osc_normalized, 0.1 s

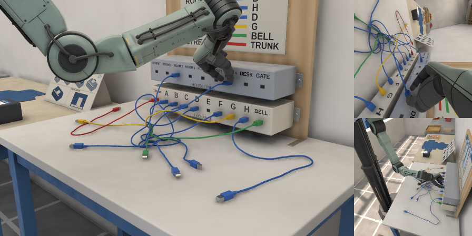R 595 -402 189, 62 -32 -72, 42 91 -4, 7, tips 19 38 148, 21 74 150, 8 54 76, -14 51 68. Base. Camera -423 -690 366, 88 38 -27, 39 -92 -2

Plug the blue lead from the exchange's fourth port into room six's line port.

[-0.036, 0.032, 0.054, 0.008, 0.012, -0.007, 0.70, 0.000, 0.000, 0.000, 0.000, 0.000, 0.000, 0.000, -0.006, 0.007, 0.000, -0.005, 0.014, 0.000, 0.000, 0.000]
